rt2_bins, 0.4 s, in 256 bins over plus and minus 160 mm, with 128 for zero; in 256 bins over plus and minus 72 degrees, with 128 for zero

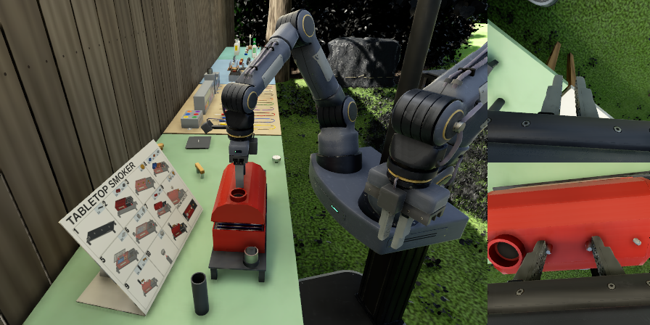R 462 21 232, 0 0 -100, -31 -95 0, 57. L 273 389 297, 0 0 -100, -34 94 0, 16. Base. Camera 618 729 675, -20 -85 -48, -97 23 -1

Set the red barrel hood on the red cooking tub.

0 128 128 123 128 128 129 147 128 128 128 128 128 128 219 128 128 128
